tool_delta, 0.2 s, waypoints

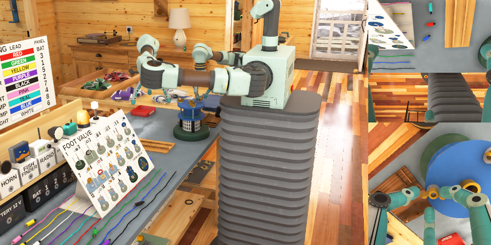R 80 617 1973, 1 100 0, -100 1 -5, 34, tips 0 -25 147, 22 13 146, -22 12 146. L -156 518 1630, 0 100 0, -13 0 99, 142, tips 0 88 144, 76 -44 143, -76 -44 143. Base. Camera 1601, 0 36 93, 100 1 0

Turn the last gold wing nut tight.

R500502500499499497504t500496500i501505500m497502500 L500500500i500500500m500500500 B500500500
